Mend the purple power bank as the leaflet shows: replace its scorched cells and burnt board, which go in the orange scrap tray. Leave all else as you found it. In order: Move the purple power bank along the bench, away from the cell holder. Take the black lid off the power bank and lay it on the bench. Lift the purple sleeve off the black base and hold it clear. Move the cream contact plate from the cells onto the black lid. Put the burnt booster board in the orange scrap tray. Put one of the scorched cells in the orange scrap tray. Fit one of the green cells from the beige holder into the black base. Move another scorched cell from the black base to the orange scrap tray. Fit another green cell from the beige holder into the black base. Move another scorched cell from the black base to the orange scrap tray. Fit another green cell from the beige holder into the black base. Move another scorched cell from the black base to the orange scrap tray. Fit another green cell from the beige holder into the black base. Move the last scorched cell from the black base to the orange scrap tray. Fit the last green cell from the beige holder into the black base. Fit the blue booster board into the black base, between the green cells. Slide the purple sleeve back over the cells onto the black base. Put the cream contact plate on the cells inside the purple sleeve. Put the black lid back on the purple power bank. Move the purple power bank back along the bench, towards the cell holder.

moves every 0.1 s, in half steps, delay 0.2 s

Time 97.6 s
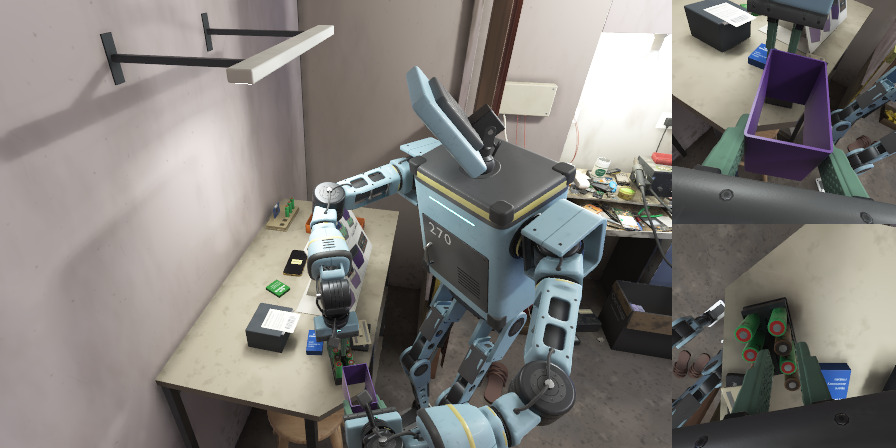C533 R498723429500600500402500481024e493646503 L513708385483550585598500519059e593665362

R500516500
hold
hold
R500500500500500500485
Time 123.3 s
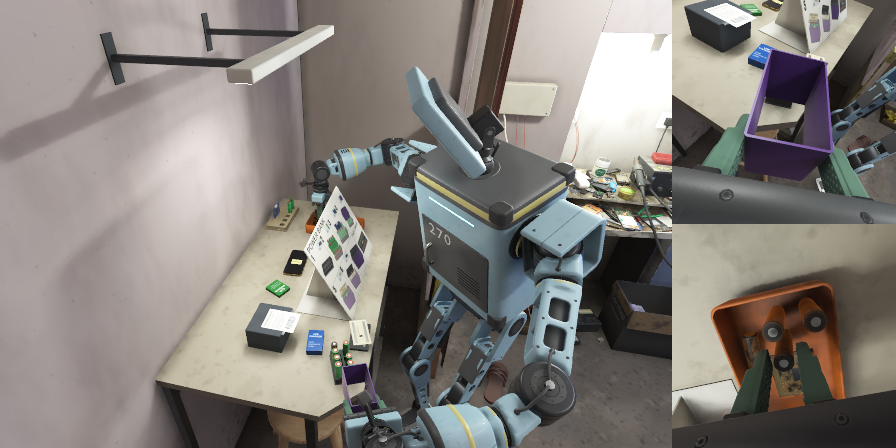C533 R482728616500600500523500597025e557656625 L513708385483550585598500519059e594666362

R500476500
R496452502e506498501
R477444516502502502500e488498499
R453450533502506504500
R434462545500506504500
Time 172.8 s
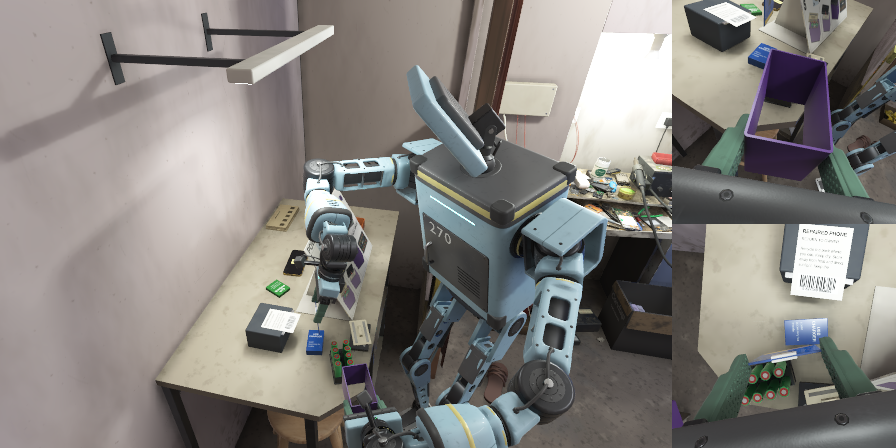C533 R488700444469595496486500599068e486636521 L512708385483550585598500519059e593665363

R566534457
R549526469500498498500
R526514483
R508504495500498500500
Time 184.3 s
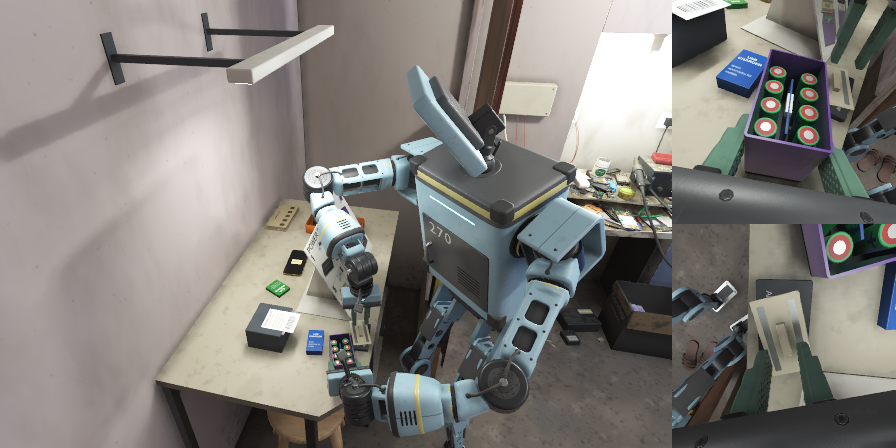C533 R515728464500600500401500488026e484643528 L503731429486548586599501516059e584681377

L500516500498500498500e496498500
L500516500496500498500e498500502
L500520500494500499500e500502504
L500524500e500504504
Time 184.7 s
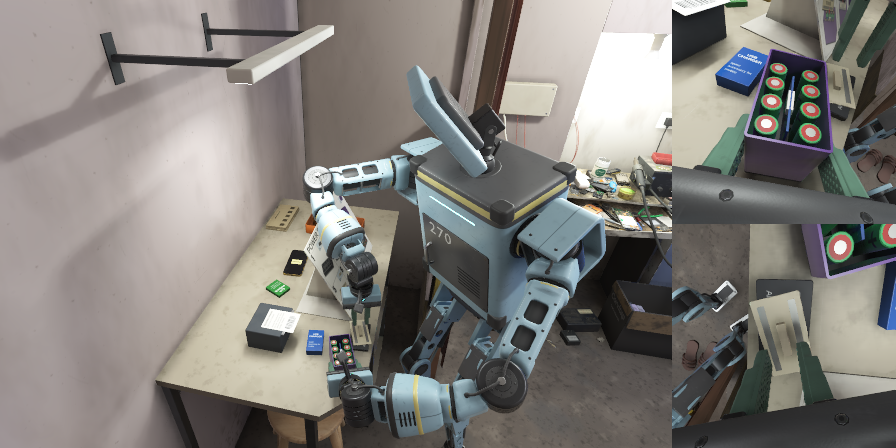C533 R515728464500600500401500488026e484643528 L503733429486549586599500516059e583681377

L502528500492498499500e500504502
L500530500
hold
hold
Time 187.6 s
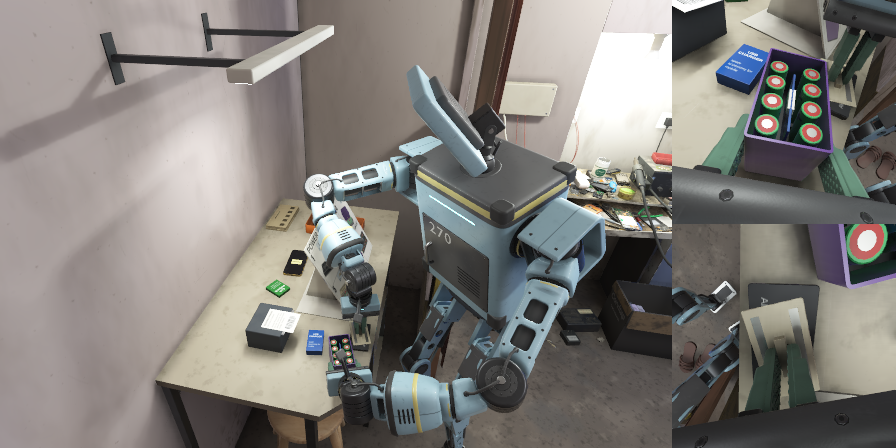C533 R515738464501600500401501487009e485649527 L503733429486551585599500516059e583680377

R497420494
R493410489502498500500
R481412470
R469428451500498500500
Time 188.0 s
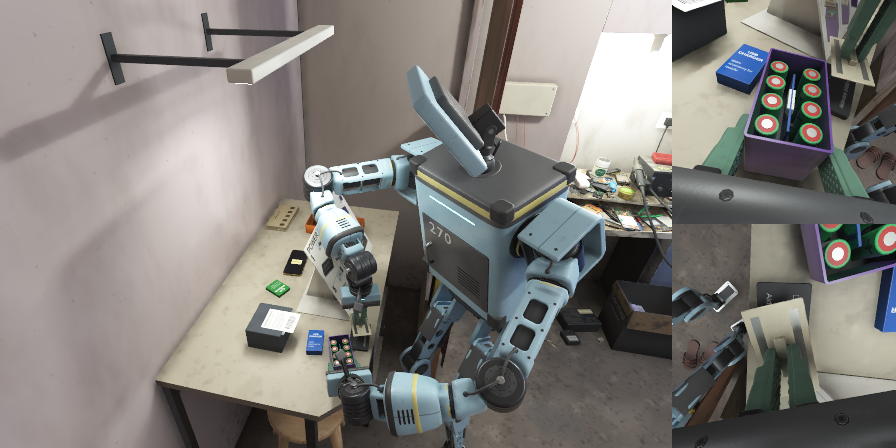C533 R514722462501600500401500487009e484639528 L503733429486550585599500516059e583681377

R457464430e510482457
R450498419500498502500e516504440
R447518415500498502500e520520436
R450524419e524526435
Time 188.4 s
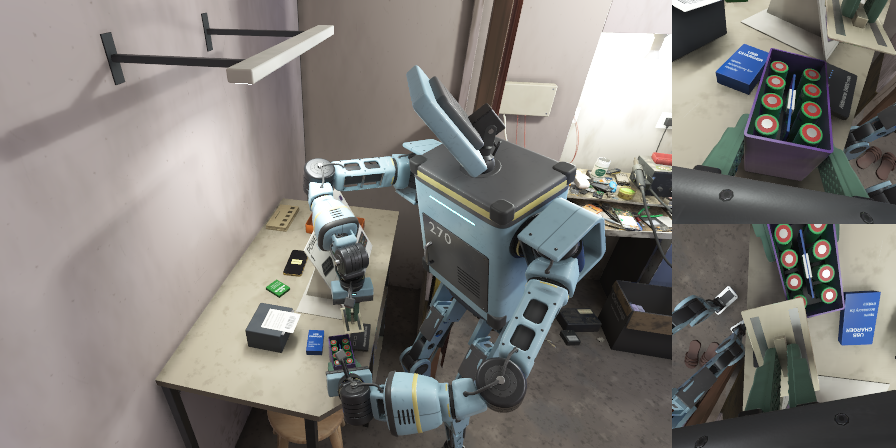C533 R506713448501600501401501486009e486636520 L503733429486550585599500516059e583681377

R459526434498498500500
R469518449
R483510474
R495506492
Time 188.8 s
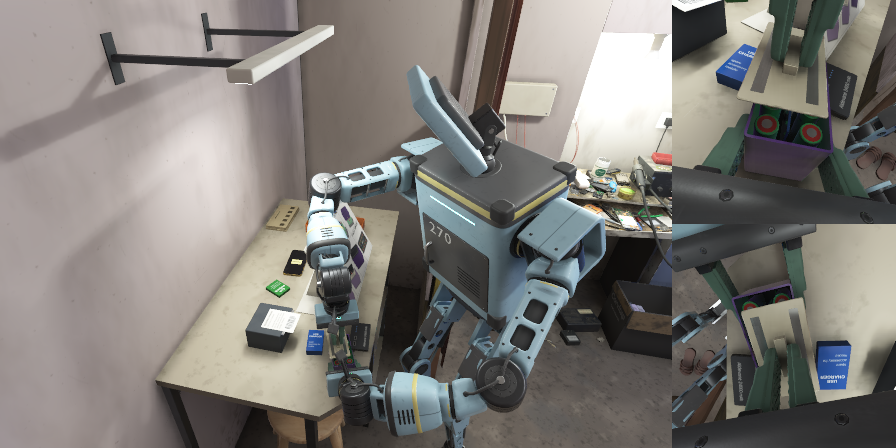C533 R497717434501600500401501484009e491641508 L503733429486550585599500516059e583681377

hold
hold
R512502503492500505500
R525504508487500509500
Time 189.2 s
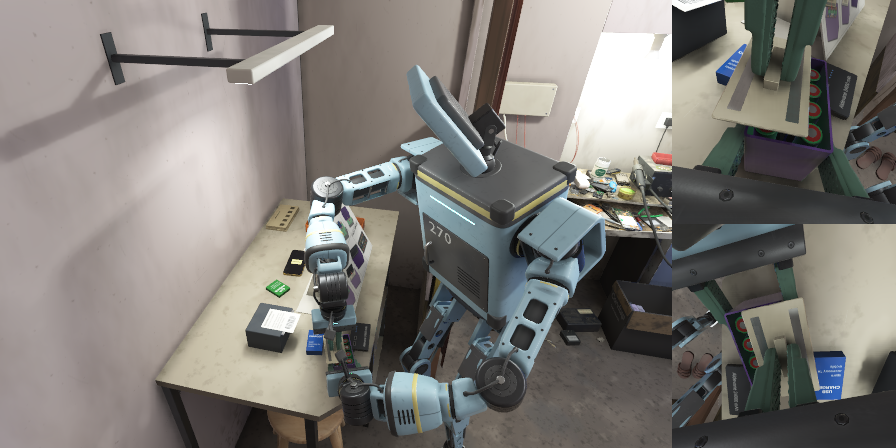C533 R496718433501600500401501484009e491642507 L503733429486550585599500516059e583681377

R521506508487500507500
R515508505488500503500
R508508501
R504508500
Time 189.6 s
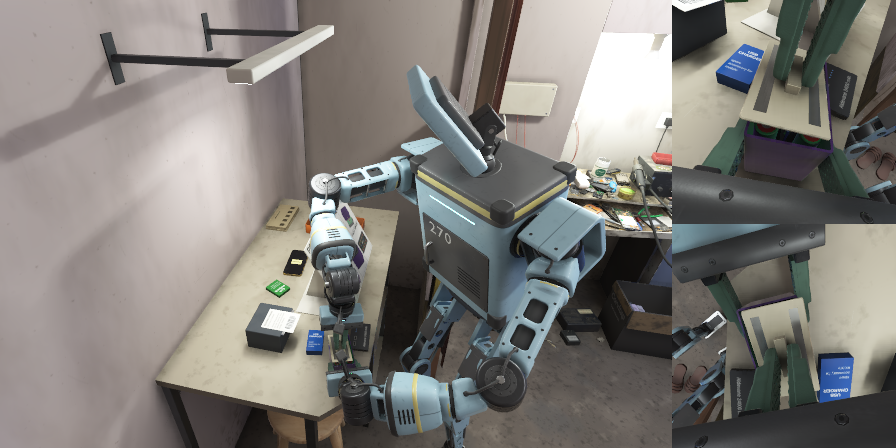C533 R500720434495599490401494485009e489641512 L503733429486550585599500516059e583681377

R502506500
R504504502
R502504502501498494500
R500506502503498488500
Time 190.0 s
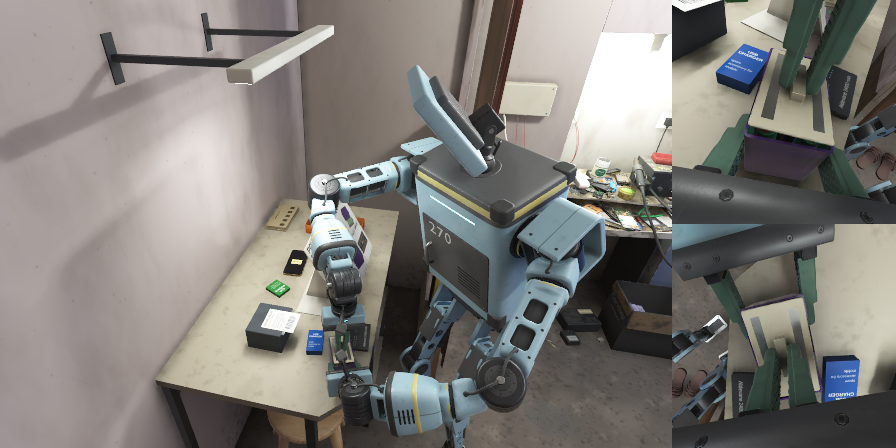C533 R501721434495599490401494485009e489642512 L503733429486550585599500516059e583681377

R496504504501500490500
R497502506502500496500
R498506504510500501500e506494483
R498510502519500504500
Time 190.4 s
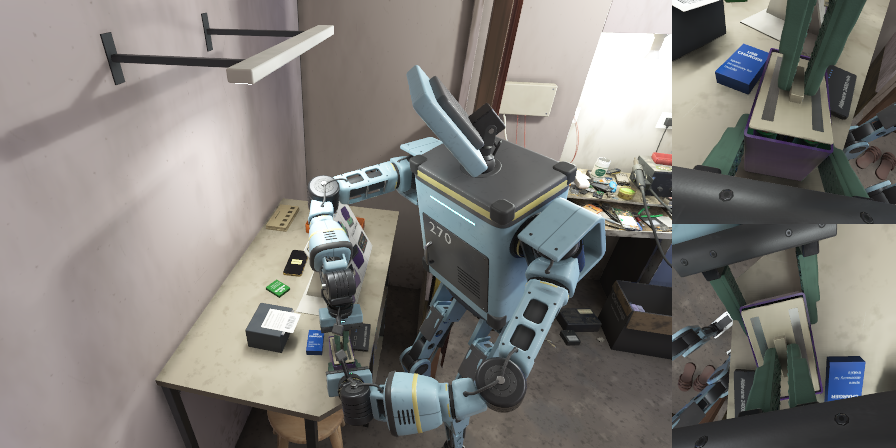C533 R501722435502600491401500484009e489644513 L503733429486550585599500516059e583681377

R500508500
hold
hold
R500502500502500500500
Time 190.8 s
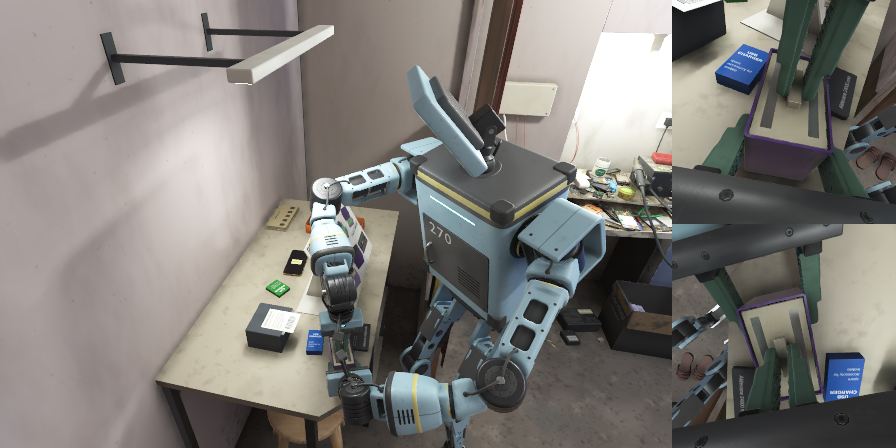C533 R501723434500600499401500484009e491643508 L503733429486550585599500516059e583681377

R500504500502500500510
R500504500500500500509
hold
hold
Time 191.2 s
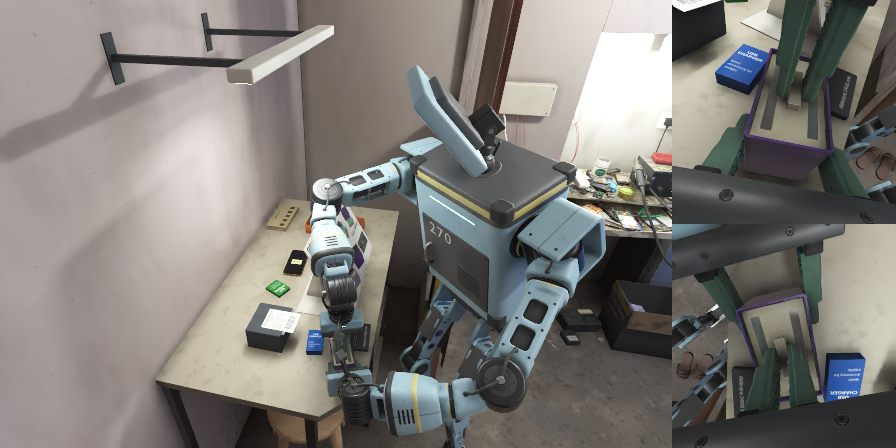C533 R501723435500600499401500484018e491644508 L503733429486550585599500516059e583681377

R500498498
R500490498
R500478500
R500464500
R503454506500502500540
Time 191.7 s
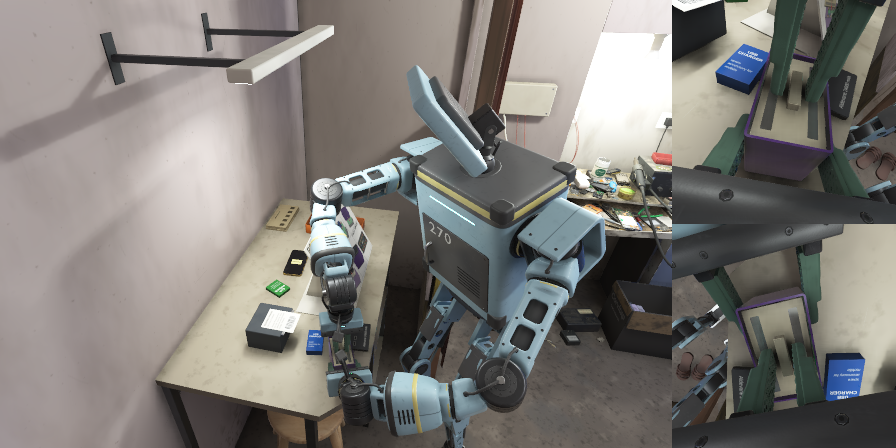C533 R501722434500600499401500484018e491643508 L503733429486550585599500516059e583681377

R517466532502510500540
R534488561502516500540e482476544
R541518572502522500539e483490548
R541540572500524498500e484508544
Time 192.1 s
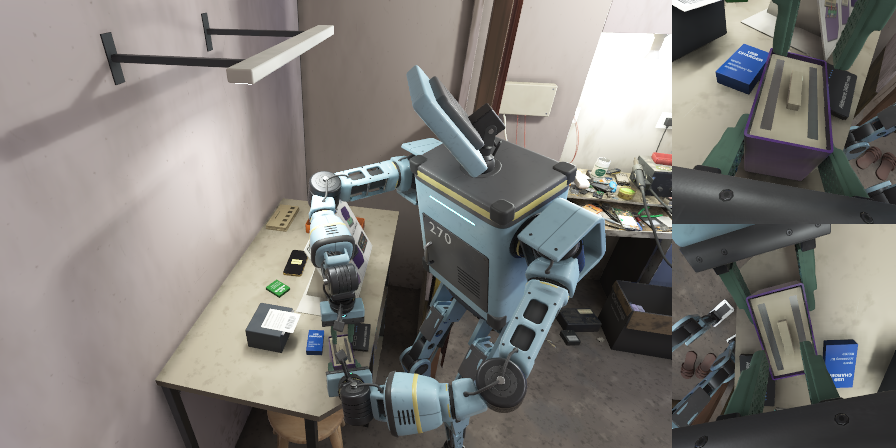C533 R503714439500600499401500489046e488637514 L503733429486550585599500516059e583681377

R539556567502522498500
R534560559502522500500
R527552546502518500500
R519540532500514498500
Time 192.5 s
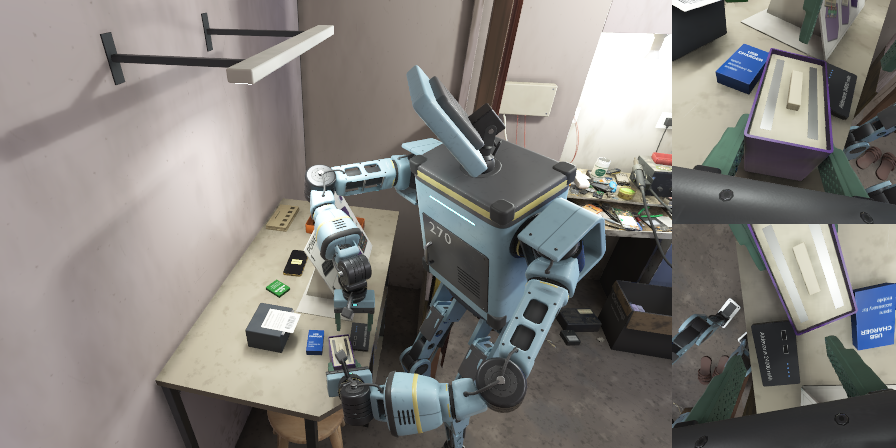C533 R512724454500600500400500506078e485641522 L503733429486550585599500516059e583681377

R510522517
hold
R500500500502500500500
hold
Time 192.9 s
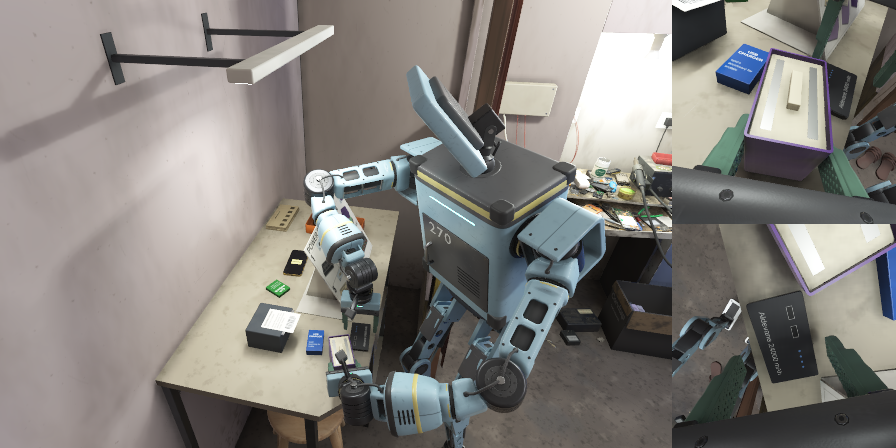C533 R515731460500600499401500514078e485645525 L503733429486550585599500516059e583681377

hold
R500518502500498500494
R500538504
R500542504
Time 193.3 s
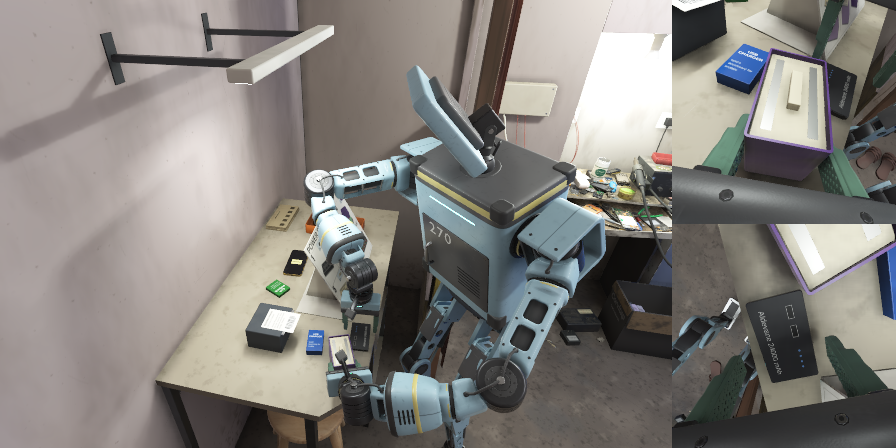C533 R515731460500600500401500514078e485645524 L503733429486550585599500516059e583681377

R498532500
R500518500e501504494
hold
hold
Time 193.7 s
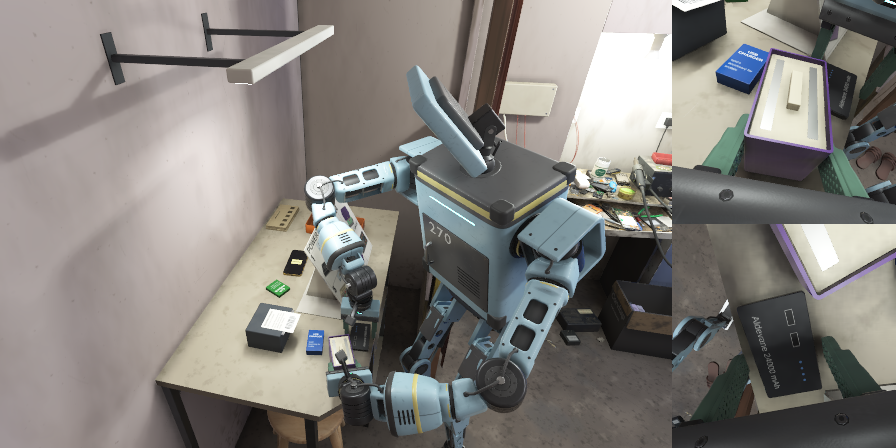C533 R515739461500600500401500514072e486650523 L503733429486550585599500516059e583681377

R500500500500500500478
hold
hold
hold
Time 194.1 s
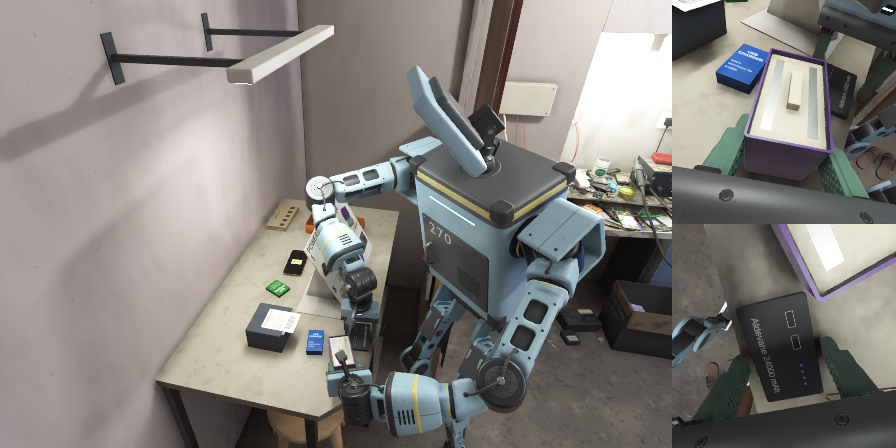C533 R515740461500600500401500514060e486649523 L503733429486550585599500516059e583681377

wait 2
R502480504
R505458508
R507434509
R505418508500498500500
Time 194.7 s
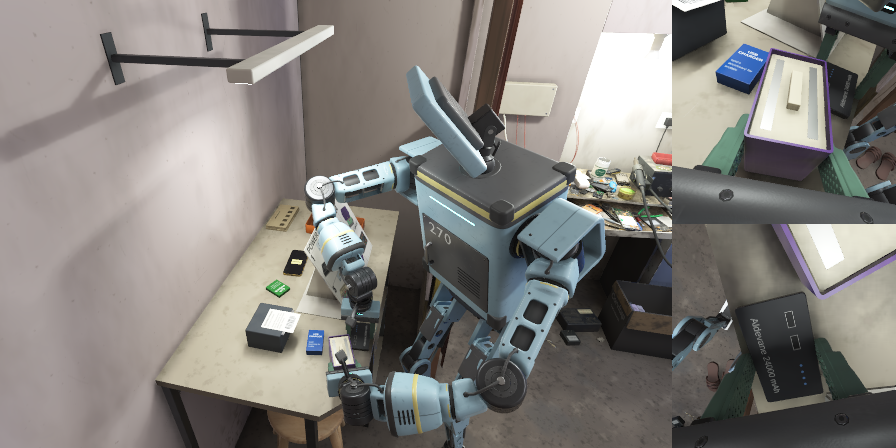C533 R515737461500600500401500514059e485647524 L503733429486550585599500516059e583681377

R498412500e497442512
R488418485500496500500
R465444453500486500500
R445474427500476500500
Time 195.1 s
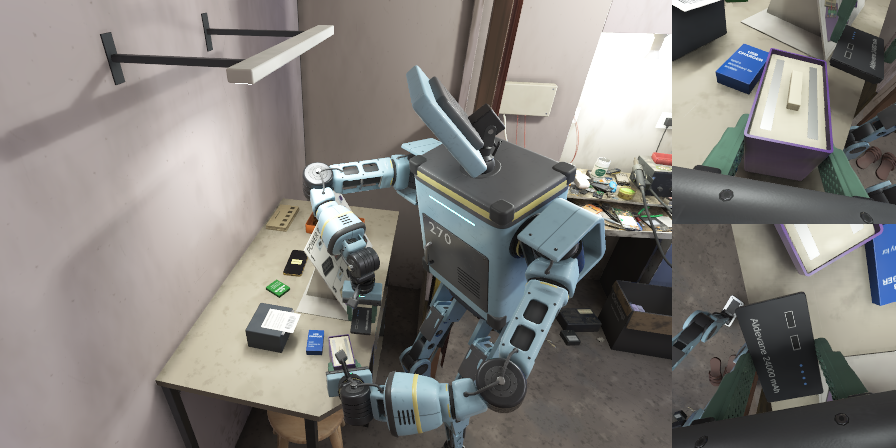C533 R516719462500600500401500512059e484635527 L503733429486550585599500516059e583681377

R437498414500472500500
R437512412500472502500
R439522416498478502500e524522433
R448524423498484502500
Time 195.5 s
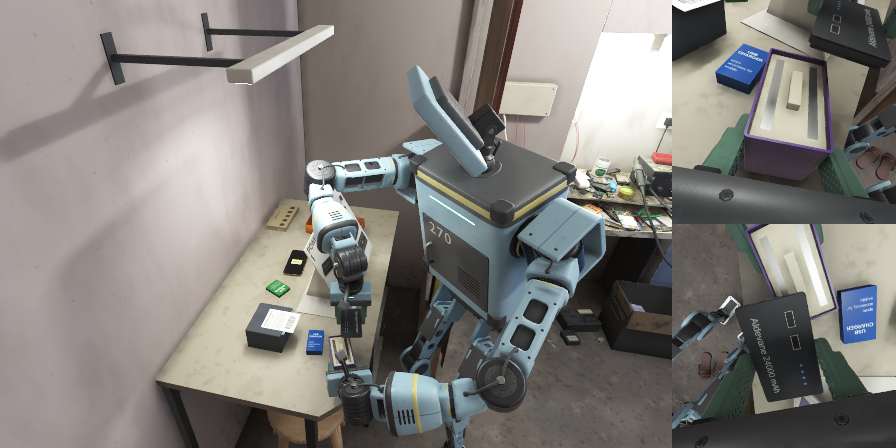C533 R504714446501600501400501495059e487637516 L503733429486550585599500516059e583681377

R469516453498490502500
R488506483
hold
hold
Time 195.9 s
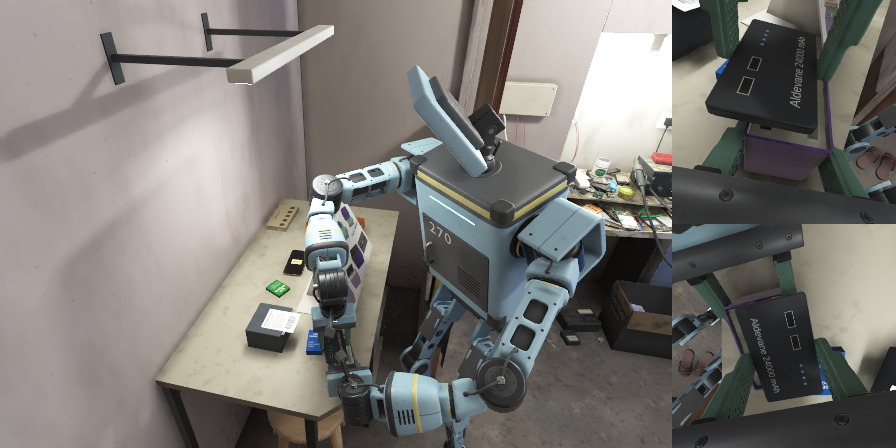C533 R496717433501600501401501484059e491641507 L503733429486550586599500516059e583681377

hold
hold
hold
R500502498
hold
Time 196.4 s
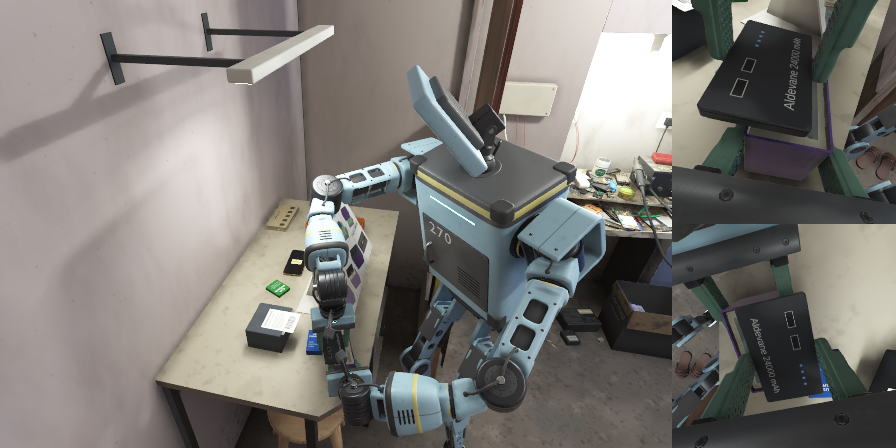C533 R495717433500600500401500484059e491641507 L503733429486550585599500516059e583681377

hold
hold
R517502504496500502500
R533504507492500505500
R527508505491500507500
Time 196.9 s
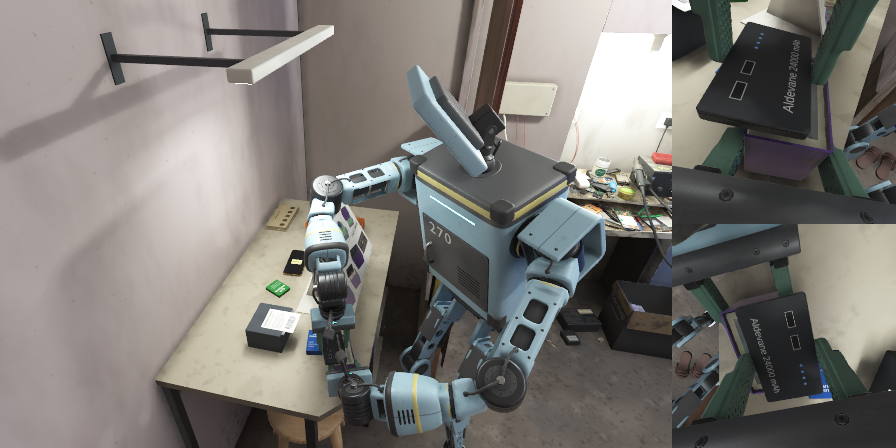C533 R495718433500600499401500484059e491641508 L503733429486550585599500516059e583681377

R514510503492500505500
R506510501496500502500
R502508502
R504504502
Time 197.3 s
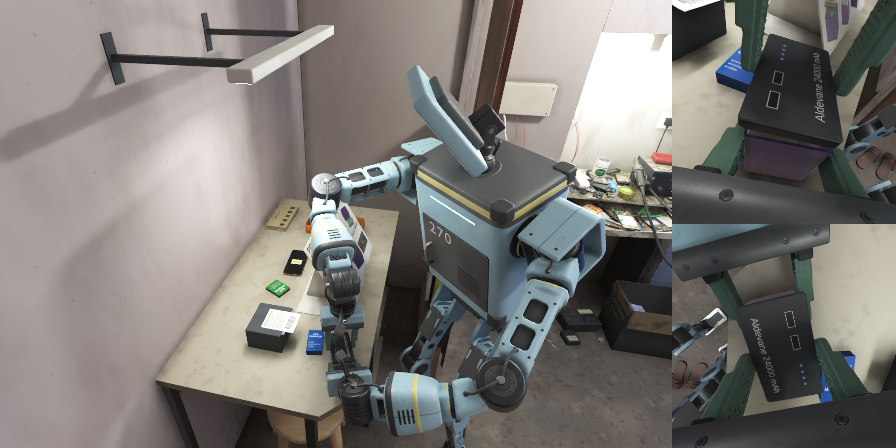C533 R500720434495600493401494484059e490641510 L503733429486550585599500516059e583681377

R506502501500500498500
R504504502501500494500
R502506502501500488500
R498504504501500490500
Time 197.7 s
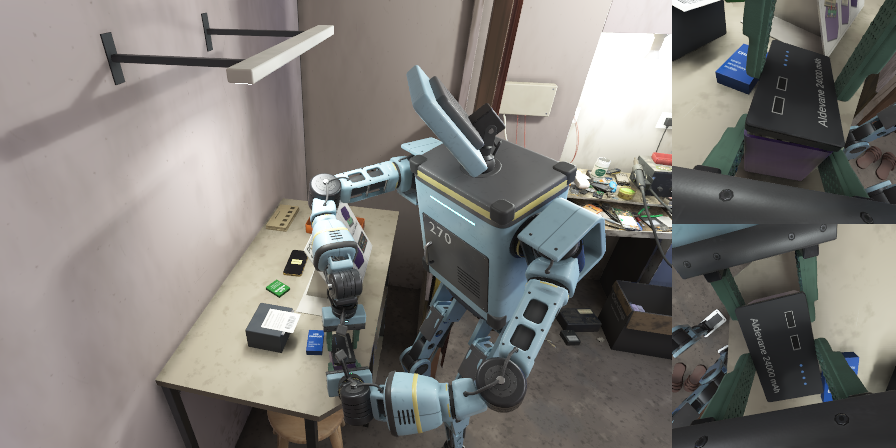C533 R501720434496600493401495484059e490641510 L503733429486550585599500516059e583681377

R497504506
R498506504506500501500
R500510502512500503500
R500508500510500501500
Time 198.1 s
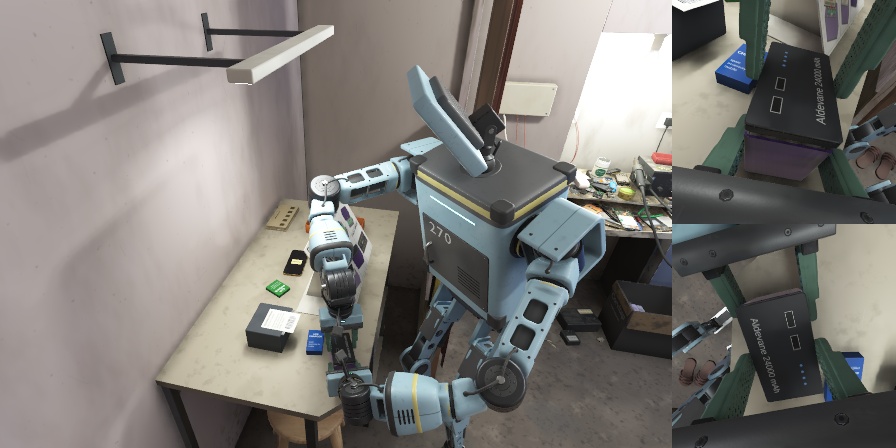C533 R501721435501600494401500484059e490643510 L503733429487550585599500516059e583681377

hold
hold
R500500502
R500494502e498488500
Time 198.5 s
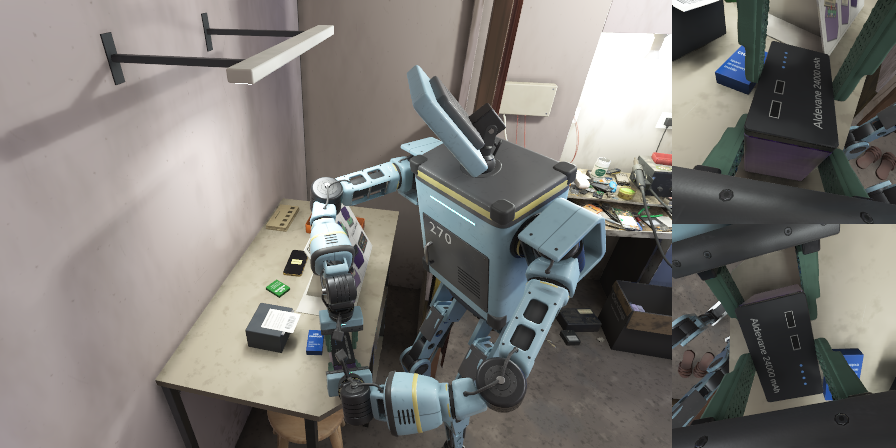C533 R501721435500600500401501484059e491643508 L503733429486550585599500516059e583681377

R498484500
R498478500
R490484497
R479494494
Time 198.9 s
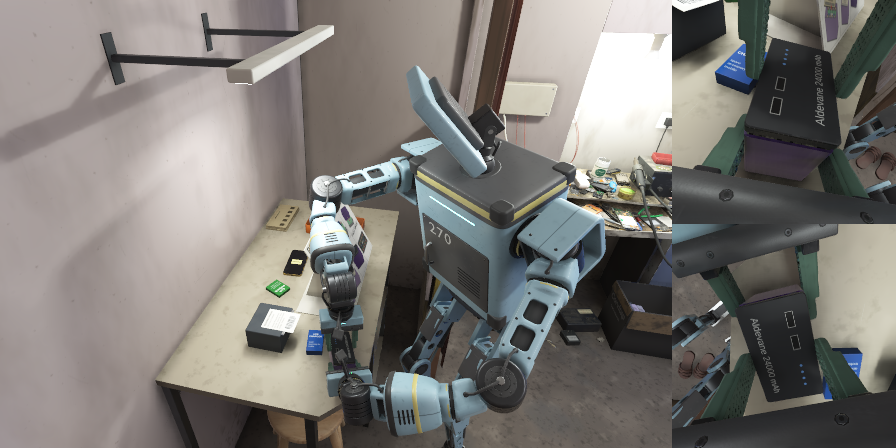C533 R501719435500600500401500484059e490640508 L503733429486550585599500516059e583681377

R475498490
R479500490
R487500495
hold
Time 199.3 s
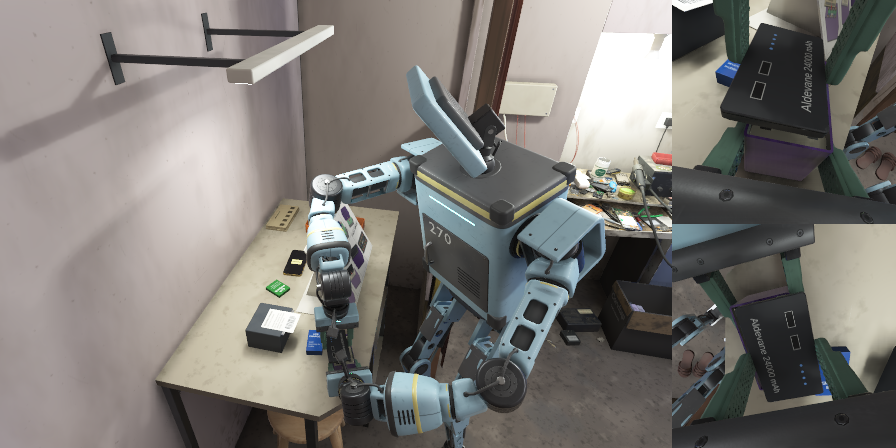C533 R496718434501600500401501484059e491641507 L503733429486550585599500516059e583681377

hold
hold
R514502501494500503500
R528506503489500507500
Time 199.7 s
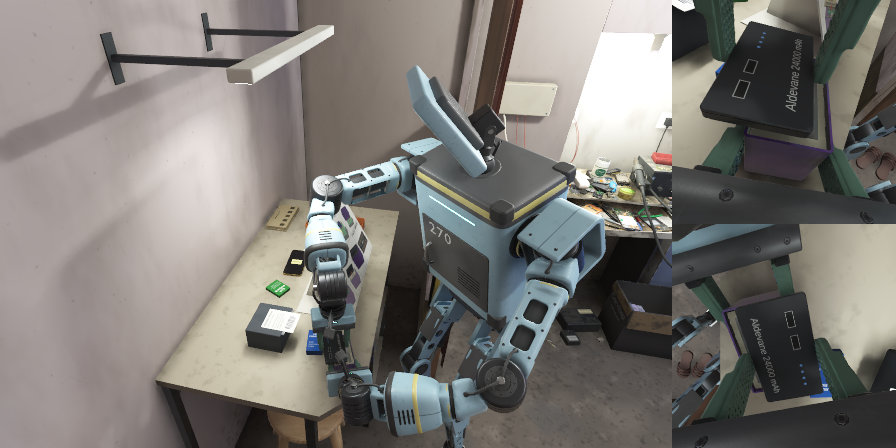C533 R495718433500600500401500484059e491641507 L503733429486550585599500516059e583681377

R527508505489498507500
R515510505492498505500
R506510503496500502500
R502508502
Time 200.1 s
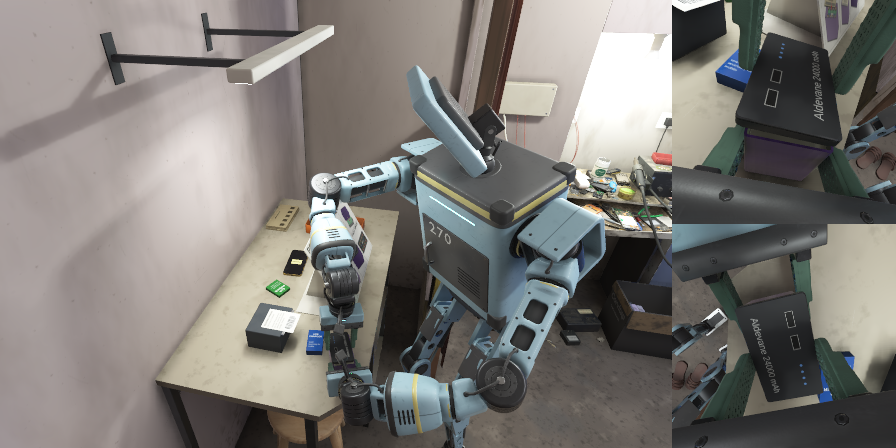C533 R500719434495600493402494484059e489641510 L503733429486550585599500516059e583681377

R504504500
R506504499500500498500
R504504502501500492500
R502506502501500488500
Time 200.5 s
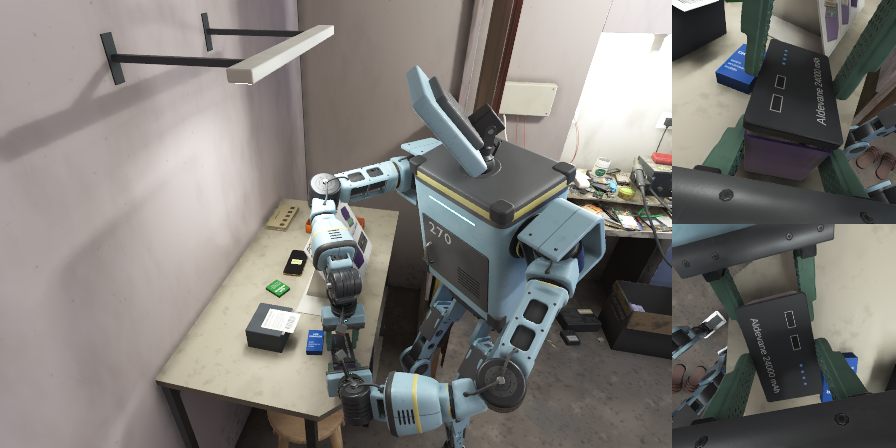C533 R501720434495600492401494484059e489641510 L503733429486550585599500516059e583681377

R498506504e498502504
R497504506502500496500
R497508506508500499500
R498510502512500503500
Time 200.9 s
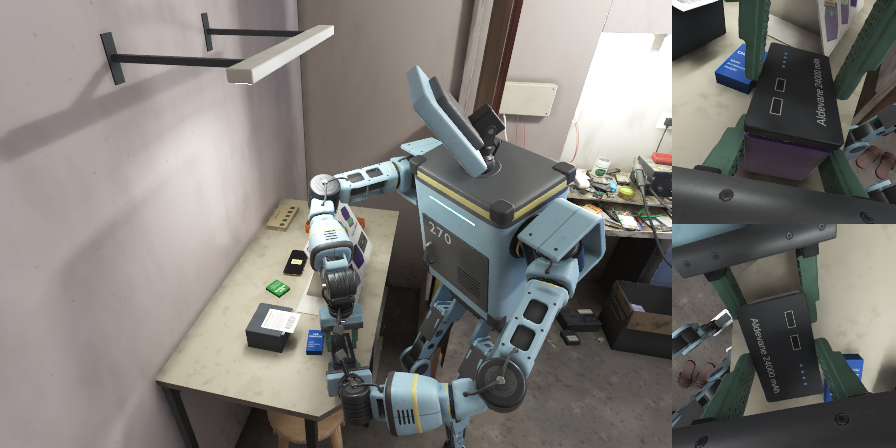C533 R501721435501600493401500484059e489642511 L503733429486550585599500516059e583681377

hold
hold
R498506502500500500500
hold
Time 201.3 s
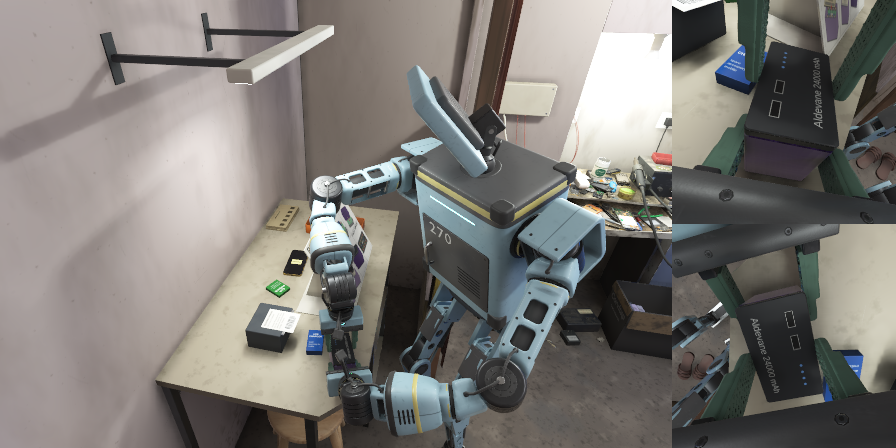C533 R501721435500600499401500484059e490642508 L503733429486550585599500516059e583681377

R498504502
R498500502
R498492502
R498484502
R498480500
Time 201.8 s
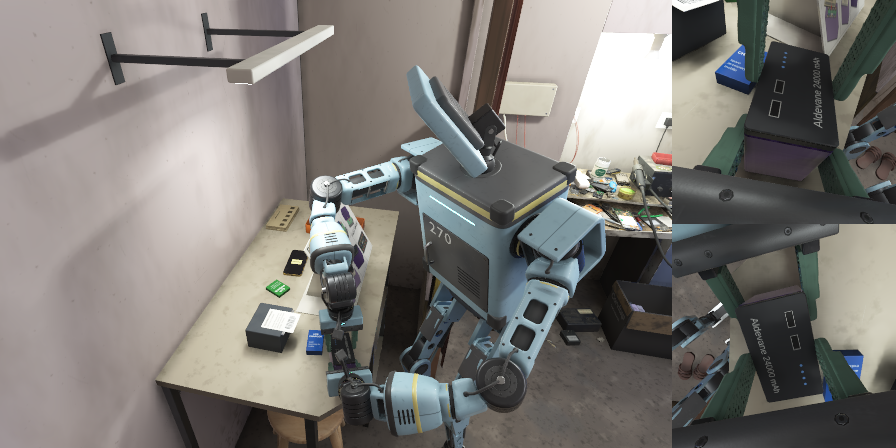C533 R501721435501600499401500484059e490642509 L503733429486550585599500516059e583681377

R489486495
R479494492502500500500
R477498490
R479498492
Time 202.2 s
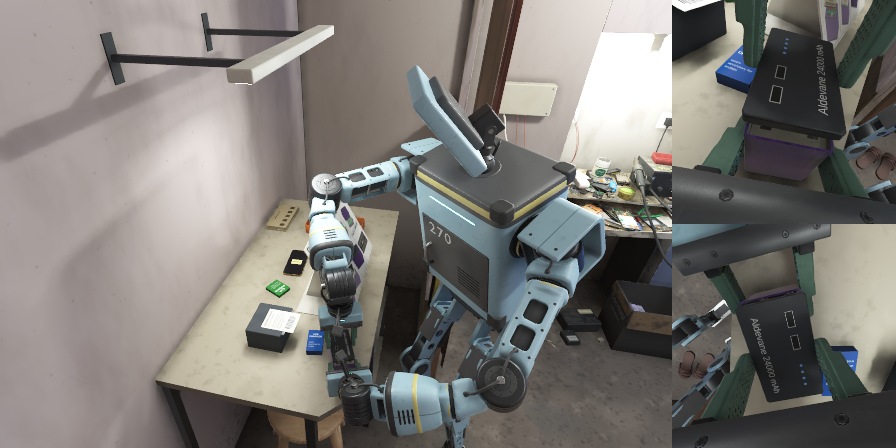C533 R499718435500600499401500484059e490641508 L503733429486550585599500516059e583681377

R487500495500500502500
R496500498
hold
hold
